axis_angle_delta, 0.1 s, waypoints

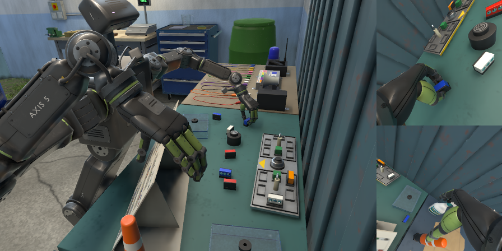R 381 -381 376, 0 0 -100, 100 0 0, 96, tips 15 -12 123, 21 106 124, 4 106 125, -13 107 122, -28 104 102. L 441 486 24, 1 0 -100, -85 53 0, 17, tips 15 -30 124, 24 -62 125, 7 -62 126, -10 -40 60, -21 -39 54. Base. Camera 548 -734 660, -29 83 -48, 95 31 -5

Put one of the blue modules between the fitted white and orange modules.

right position: 0.0 0.0 0.0; rotation: 0.32 -0.95 -0.05 0.1
left position: 0.2 -0.5 1.3; gripper: 0.2; thumb: 0.2 -2.1 -0.7; index: -0.1 1.0 -0.3; middle: -0.1 1.1 -0.4; ring: 0.0 -0.1 -0.3; little: 0.0 -0.1 -0.2
base: -0.1 0.1 0.0
